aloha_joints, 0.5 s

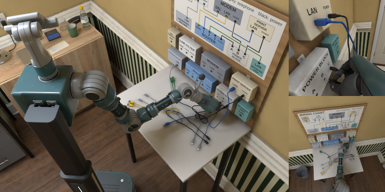R joints 8 14 62 92 -31 -60 95, 278 -724 116, 47 -52 -71, -74 -67 0, 0, tips 16 37 124, 16 58 126, 6 45 62, -10 43 56, -22 42 51. Torso joints 864. Base. Camera -626 -485 1248, 64 11 -76, 8 -99 -8
[0.135, 0.242, 1.080, 1.600, -0.534, -1.045, 1.650, 0.00, 0.016, 0.037, 0.124, 0.016, 0.058, 0.126, 0.006, 0.045, 0.062, -0.010, 0.043, 0.056, -0.022, 0.042, 0.051, 0.864, 0.000, 0.000, 0.000]

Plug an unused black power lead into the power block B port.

[0.165, 0.256, 1.075, 1.565, -0.576, -1.050, 1.677, 0.00, 0.016, 0.047, 0.121, 0.018, 0.047, 0.122, 0.006, 0.045, 0.062, -0.010, 0.043, 0.056, -0.021, 0.042, 0.051, 0.864, 0.000, 0.000, 0.000]
